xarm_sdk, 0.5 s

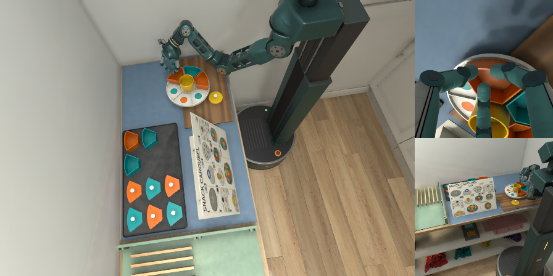R 576 -172 107, 21 18 -96, -97 -9 -23, 20, tips 0 -17 152, 16 9 152, -16 9 152. Base. Camera 434 668 1117, 1 -37 -93, -99 14 -6
arm.set_servo_cartesian([576.4, -172.4, 106.7, -166.8, 8.8, -82.5])
arm.set_gripper_position(113)
arm.move_thumb(0.0, -17.4, 152.3)
arm.move_index(16.0, 9.2, 152.3)
arm.move_middle(-16.0, 9.2, 152.4)
base.move(0.0, 0.0, 0.0)

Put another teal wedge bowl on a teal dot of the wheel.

arm.set_servo_cartesian([636.3, -71.8, 115.9, -166.0, 1.5, -69.3])
arm.set_gripper_position(145)
arm.move_thumb(0.0, -20.6, 152.4)
arm.move_index(17.9, 10.6, 152.7)
arm.move_middle(-18.5, 9.9, 153.1)
